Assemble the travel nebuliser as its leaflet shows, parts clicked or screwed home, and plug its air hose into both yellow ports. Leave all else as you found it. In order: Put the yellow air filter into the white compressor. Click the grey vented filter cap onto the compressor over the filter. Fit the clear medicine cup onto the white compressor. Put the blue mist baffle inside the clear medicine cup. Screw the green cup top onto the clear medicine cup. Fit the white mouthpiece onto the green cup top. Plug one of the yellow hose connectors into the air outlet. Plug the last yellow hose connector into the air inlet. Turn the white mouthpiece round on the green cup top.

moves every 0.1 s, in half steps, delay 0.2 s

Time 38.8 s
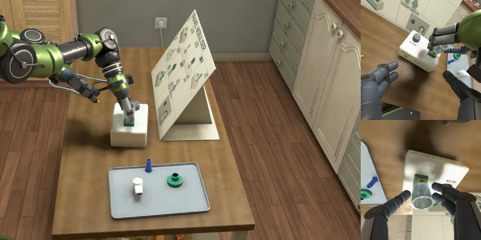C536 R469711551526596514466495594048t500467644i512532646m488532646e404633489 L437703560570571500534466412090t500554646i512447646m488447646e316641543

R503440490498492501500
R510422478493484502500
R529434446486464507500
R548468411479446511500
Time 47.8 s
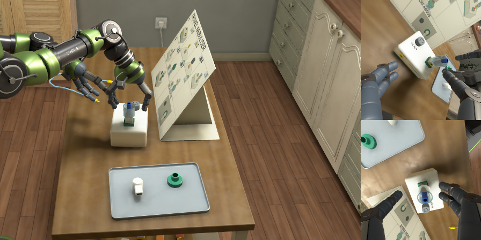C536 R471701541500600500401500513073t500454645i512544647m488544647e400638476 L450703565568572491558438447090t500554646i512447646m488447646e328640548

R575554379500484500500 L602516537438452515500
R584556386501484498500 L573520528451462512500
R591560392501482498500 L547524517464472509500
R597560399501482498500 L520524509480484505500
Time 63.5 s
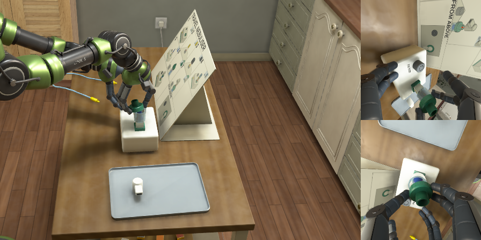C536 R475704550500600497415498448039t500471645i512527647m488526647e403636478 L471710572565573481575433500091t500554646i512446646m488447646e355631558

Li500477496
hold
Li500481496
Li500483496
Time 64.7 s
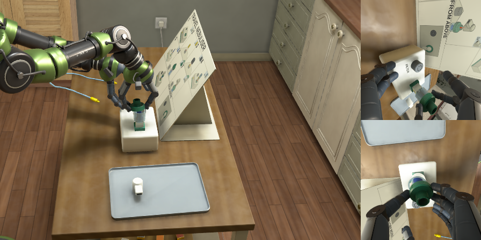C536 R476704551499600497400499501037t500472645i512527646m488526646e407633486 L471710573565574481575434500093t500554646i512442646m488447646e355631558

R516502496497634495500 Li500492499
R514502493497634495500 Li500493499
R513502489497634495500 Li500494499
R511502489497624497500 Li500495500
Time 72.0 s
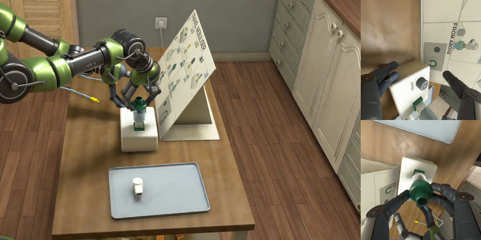C536 R477701548485598510412492453037t500472645i512527646m488526646e406636476 L472717581565576493576435500090t500554646i512446646m488447646e363626562

R499512498
R498510499
R498510499
R498508499
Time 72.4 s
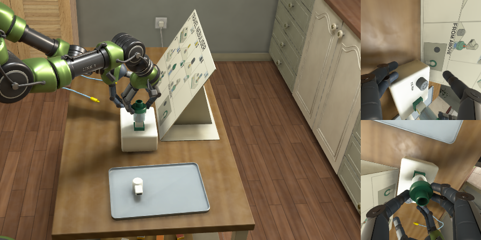C536 R477703547485598510412492453037t500472645i512527646m488526646e406636476 L472717581565576493576435500090t500554646i512446646m488447646e363626562

hold
hold
R496500499
hold
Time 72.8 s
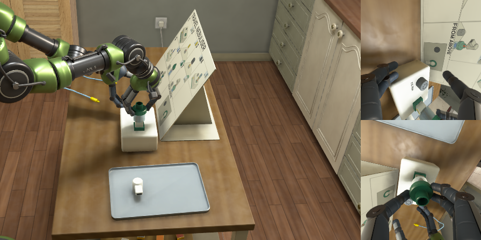C536 R477704547485598510412492453037t500472645i512527646m488526646e406636476 L472717581565576493576435500090t500554646i512446646m488447646e363626562

hold
R496500499498530499500
R497500497498562499500
R497500497498596499500
R497502497500618500500
R497502497500630500500
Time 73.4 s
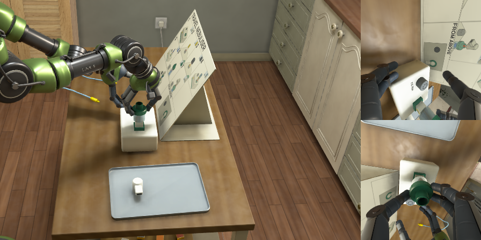C536 R477704547487598512405491471037t500472645i512527646m488526646e405636477 L472717581565576493576435500090t500554646i512446646m488447646e363626562

R495502497499636498500
R495500497498638499500
R495500497498638499500
R495500497498638499500
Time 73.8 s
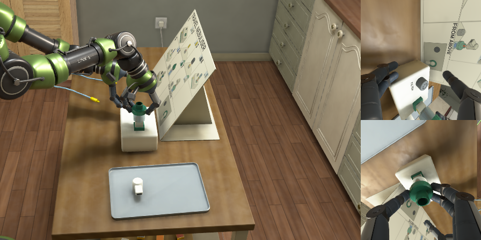C536 R478705547498598518409491540037t500472645i512527646m488526646e406635481 L472717581565576493576435500090t500554646i512446646m488447646e363626562

R494500498498638499500
R492500498498638501500
R494500498498636501500
R494500498497636503500
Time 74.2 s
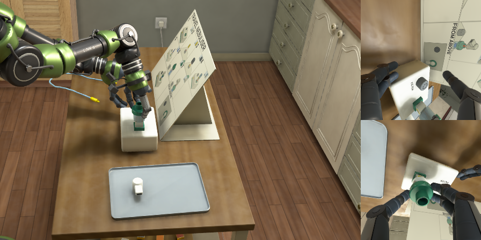C536 R478705547512598514463491592037t500472645i512527646m488526646e412630491 L472717581565576493576435500090t500554646i512446646m488447646e363626562

R494500500497636503500
R494500500497638503500
R494500500499638502500
R494500500499638502500
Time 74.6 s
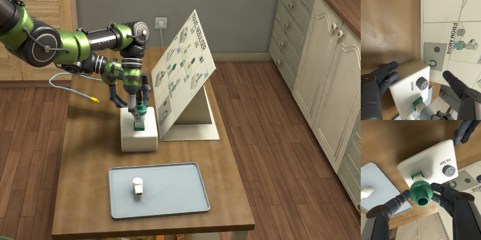C536 R478705547518598502537491592037t500472645i512527646m488526646e422621500 L472716581565576493576435500090t500554646i512446646m488447646e363626562

R494500500499638502500
R496500501501638502500
R496500501501638502500
R495500503501638502500
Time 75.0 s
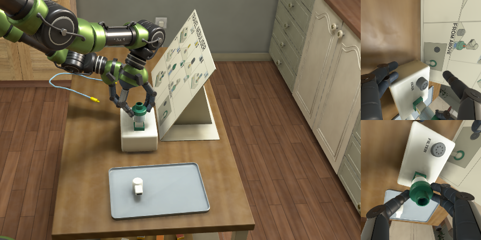C536 R477705547514598489591491540037t500472645i512527646m488526646e430614503 L472717581565576493576435500090t500554646i512446646m488447646e363626562

R496500501501638502500
R498500501501638502500
R498500501502638501500
R498500501502636501500
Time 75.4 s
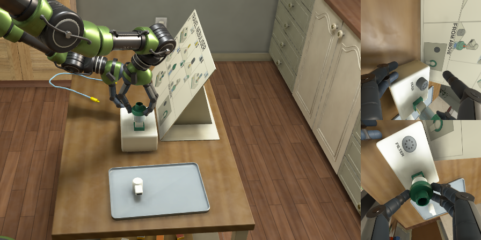C536 R477705547501598482590491456037t500472645i512527646m488526646e430618496 L472717581565576493576435500090t500554646i512446646m488447646e363626562

R498500501502636501500
R499500502502638501500
R500500500502638501500
R498500499502638499500
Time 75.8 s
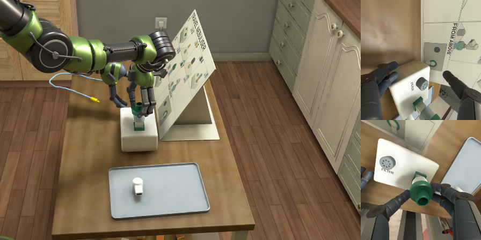C536 R477705547490598485543491410037t500472645i512527646m488526646e423627487 L472717581565576493576435500090t500554646i512446646m488447646e363626562

R498500499502636499500
R498500499502624499500
R498500499502608499500
R498500499502572499500
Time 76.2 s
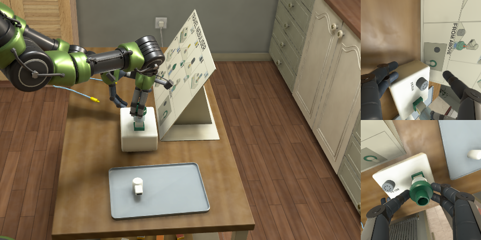C536 R477705547482598498461491408037t500472645i512527646m488526646e413633479 L472717581565576493576435500090t500554646i512446646m488447646e363626562

R498500499501540498500
hold
hold
hold
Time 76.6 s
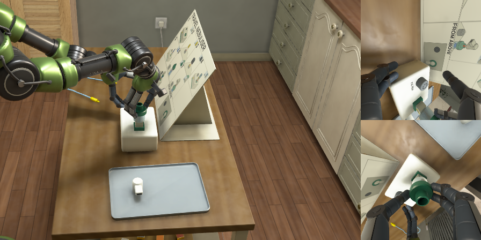C536 R477705547483598504434492425037t500472645i512527646m488526646e409635477 L472717581565576493576435500090t500554646i512446646m488447646e363626562

hold
R496500499500498500500t500510498i500491498m500494499
Rt500499500i500499500m500499500
R496500499500496500500t500499500i500501500m500502500
R498500499500492500500t500498500i500503500m500503500
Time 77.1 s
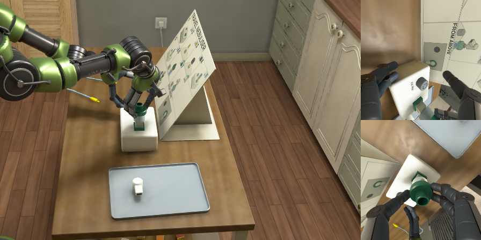C536 R477705547483599504434492425038t500472645i512528646m488526646e409635477 L472717581565576493576435500090t500554646i512446646m488447646e363626562

R498500501500466500500t500497500i500504500m500504500
R496498501500436500500t500495500i500506500m500506500
R496496501501404496500t500495500i500504500
R496496499501382490500m500504500
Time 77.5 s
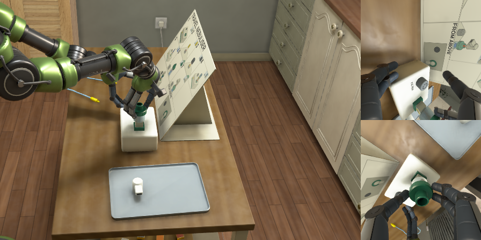C536 R477705547483598502442492419045t500468645i512531646m488529646e411635478 L472717581565576493576435500090t500554646i512446646m488447646e363626562

R498496499504368485500t500499500
R496496499508364484500
R496494501512362485500
R496494501514362487500
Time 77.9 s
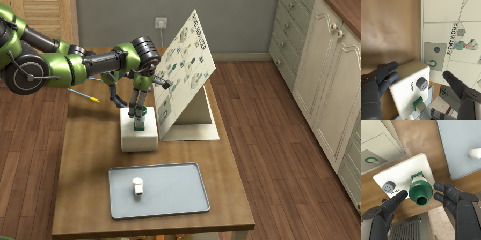C536 R477705547490599493503493400052t500465645i512534646m488533646e416632481 L472717581565576493576435500090t500554646i512446646m488447646e363626562

R498496499513360491500
R498496499509360496500
R496496499504362499500
R496496499502362501500
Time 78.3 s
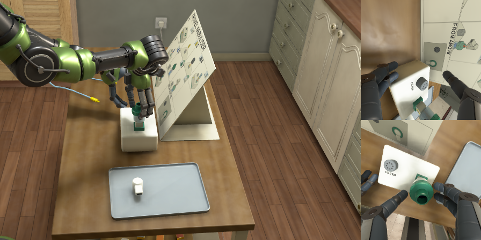C536 R477705547503600497579496439052t500465645i512534646m488534646e423627486 L472717581565576493576435500090t500554646i512446646m488447646e363626562

R494496498500362500500
R495496497499362502500
R495496497499362502500
R497496497499362502500
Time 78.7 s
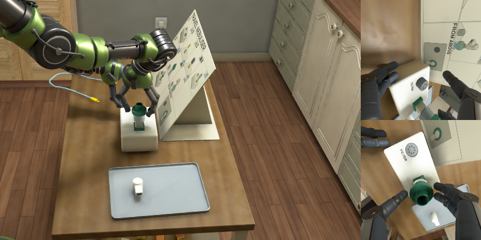C536 R477705547505600500600495502052t500465645i512534646m488534646e430619495 L472717581565576493576435500090t500554646i512446646m488447646e363627562

R497496497499362502500
R497496497500362500500
R497496495498362499500
R497498495498362499500
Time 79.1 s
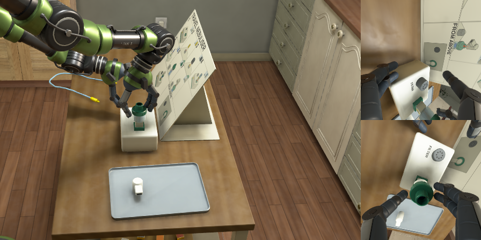C536 R477705547502600503569496572052t500465645i512534646m488534646e430615502 L472717581565576493576435500090t500554646i512446646m488447646e363627562

R499498496498362499500
R499498498498360499500
R499496498500360500500
R499498498501360498500
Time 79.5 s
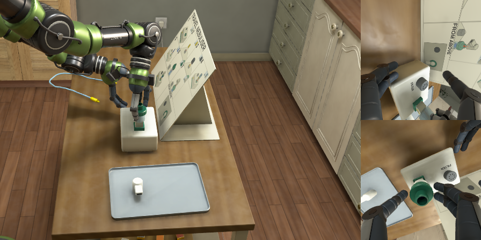C536 R477705547500600504498496600052t500465645i512534646m488534646e421621500 L472717581565576493576435500090t500554646i512446646m488447646e363627562

R499498498501362498500
R499498498499362498500
R498498499499362498500
R500498500501362498500
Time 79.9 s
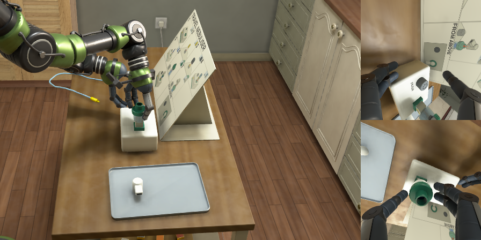C536 R477705547496600503428495569052t500465645i512534646m488534646e412630491 L472717581565576493576435500090t500554646i512446646m488447646e363627562

R500498500501362498500
R500498500502364499500
R500498500503374497500
R501496498503392497500
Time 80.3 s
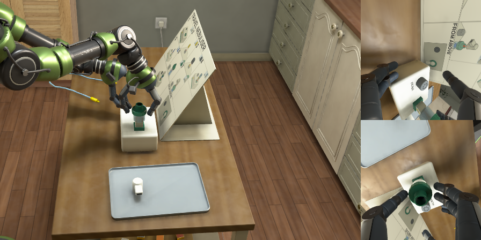C536 R477705547495600499400495498052t500465645i512534646m488534646e406635481 L472717581565576493576435500090t500554646i512446646m488447646e363626562

R502496499503428497500
hold
R500498500501486498500
hold
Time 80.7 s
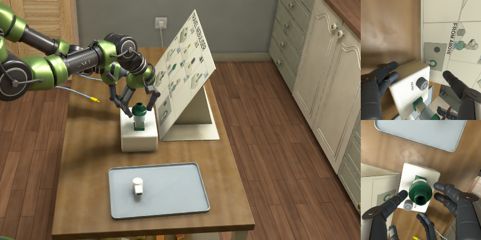C536 R478705547497600498417496444052t500465645i512534646m488534646e404636477 L472717581565576493576435500090t500554646i512446646m488447646e363626562

hold
hold
Rt500505500i500496500m500496500
R499498498500502500500
Rt500505500i500496500
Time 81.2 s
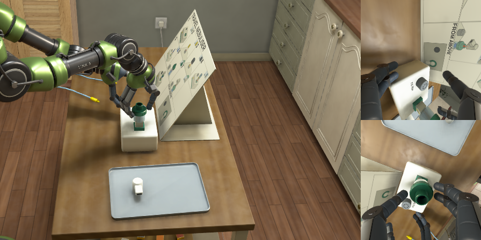C536 R478705547497600498418497442052t500465645i512534646m488534646e404637477 L472717581565576493576435500090t500554646i512446646m488447646e363626562

R498498499500508500500t500505500i500496500m500496500
R498500499500532500500t500505500i500496500m500496500
R497500497500562500500t500500501i500496500m500496500
R497500495500596500500t500499500i500501500m500496500
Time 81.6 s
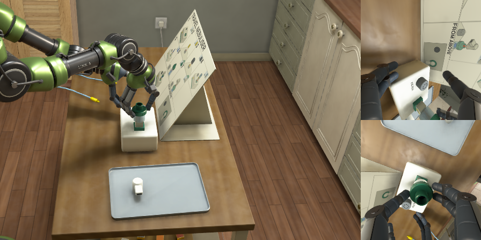C536 R478705547497600498417497445042t500470645i512529646m488529646e404636477 L472717581565576493576435500090t500554646i512446646m488447646e363626562

R497500495500620500500t500513497i500493499m500493499
R499498498498636499500t500527490i500483495m500485496
R501498498498642499500t500536484i500475492m500478493
R499498498498644499500t500534485i500478492m500477492
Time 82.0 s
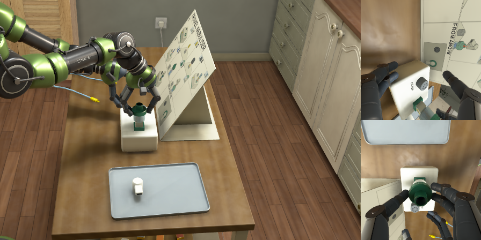C536 R477705547495600500400495504038t500471645i512526646m488526646e406635482 L472717581565576493576435500090t500554646i512446646m488447646e363626562

R497496497499644498500i500476492m500476492
R497496497499644498500
R497496497496644499500
R497496497496644499500m500475491
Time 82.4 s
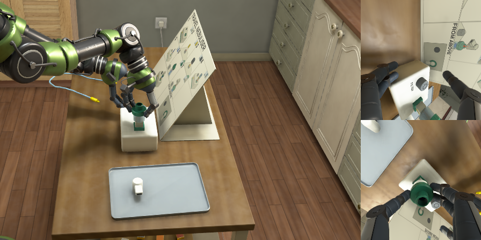C536 R477705546497600504434495575036t500473644i512526646m488527646e414629492 L472717581565576493576435500090t500554646i512446646m488447646e363627562

R495496497496644501500
R495496495498642501500
R495496495498642501500
R495496497498642501500
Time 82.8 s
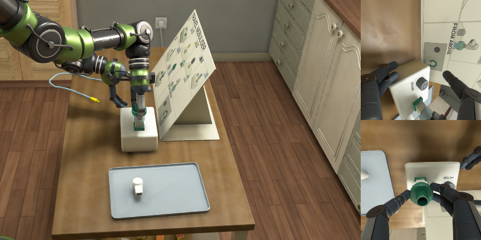C536 R477705547500600504500496600036t500473644i512526646m488527646e424619501 L472717581565576493576435500090t500554646i512446646m488447646e363627562

R495496497498644501500
R495496497498644501500
R495496497499644502500
R495496497499644502500
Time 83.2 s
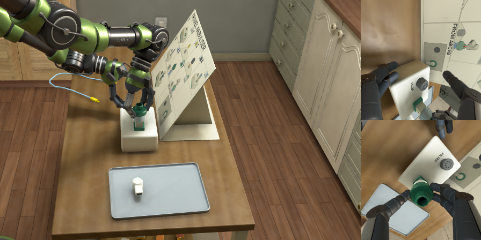C536 R477706547503600503572496570036t500473644i512526646m488527646e431615501 L472717581565576493576435501090t500554646i512446646m488447646e363627562

R494496498499644502500
R494498498501644502500
R494500498501642502500
R494500498502630501500
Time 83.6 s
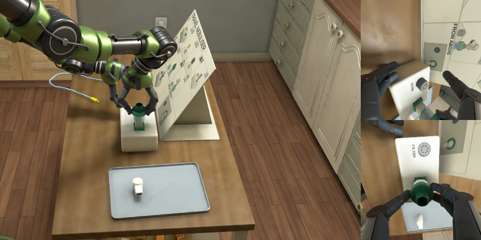C536 R477706547504600499599496486036t500473644i512526646m488527646e428621493 L472717581565576493576435501090t500554646i512446646m488447646e363627562

R494502498502616501500
R494502498502592501500
R494504498502570501500
R494504498502554501500
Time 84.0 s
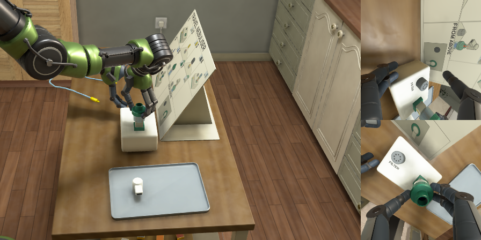C536 R477706547503600497573496432036t500473644i512526646m488527646e421629485 L472717581565576493576435500090t500554646i512446646m488447646e363627562

R494504498502548501500
R494504498502546501500
R494504498502546501500
R494504498502544499500
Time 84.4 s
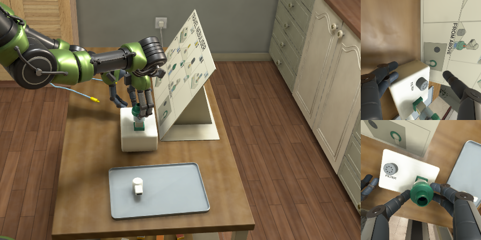C536 R477706547501600496547496412036t500473644i512526646m488527646e417631482 L472717581565576493576435500090t500554646i512446646m488447646e363627562

R494504498501544498500
R494504498501544498500
R494504498500546500500
R494504498502546501500
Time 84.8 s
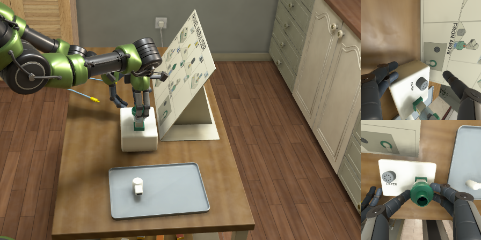C536 R477706547500600496524496403036t500473644i512526646m488527646e414633480 L472717581565576493576435500090t500554646i512446646m488447646e363626562

R494504498502546499500
R494504498501544498500
R494504498501544498500
R494504498501544498500
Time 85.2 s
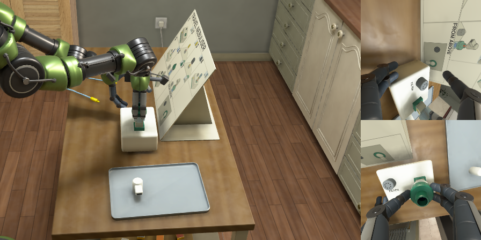C536 R477706547499600496498496400036t500473644i512526646m488527646e411635478 L472717581565576493576435500090t500554646i512446646m488447646e363626562

R494504498501546498500
R494504498501546498500
R494504498501544498500
R494504498501544498500
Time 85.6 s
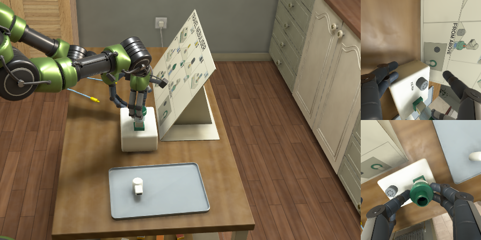C536 R478706547498600496473496404036t500473644i512526646m488527646e408636477 L472717581565576493576435500090t500554646i512446646m488447646e363626562

R496504499501542498500t500531487i500475491
R496504499501530498500
hold
hold
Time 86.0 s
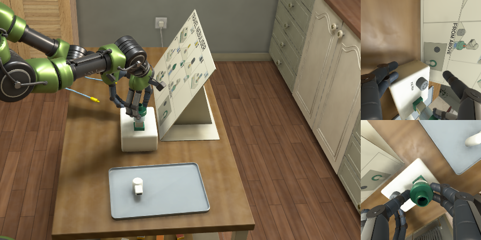C536 R478706547497600496450495413036t500473645i512526646m488527646e406636477 L472717581565576493576435500090t500554646i512446646m488447646e363626562

R494502500501502498500
hold
hold
hold
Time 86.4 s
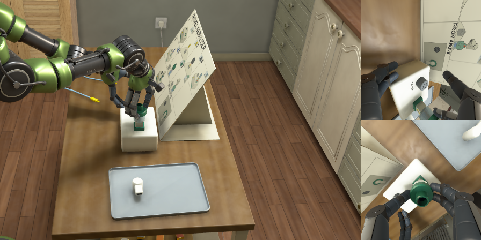C536 R478706547497600497446496416036t500473645i512526646m488527646e406636477 L472717581565576493576435500090t500554646i512446646m488447646e363626562

R498498499500500500500
hold
hold
hold
